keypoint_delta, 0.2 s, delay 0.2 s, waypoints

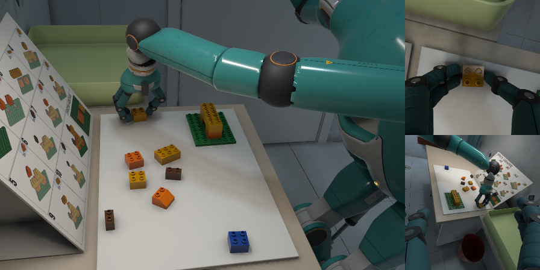R 114 284 1119, -35 38 -85, -89 -42 18, 126, tips 0 -75 146, 12 74 147, -12 74 147. L -121 557 870, -11 95 28, 94 0 35, 35, tips 0 26 145, 12 -26 146, -12 -26 146. Base. Camera 586, 4 58 82, 100 -6 0

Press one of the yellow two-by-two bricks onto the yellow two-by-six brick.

R500500500 L500501499496498501505499504t500497501i500503501m500504501 B500500500
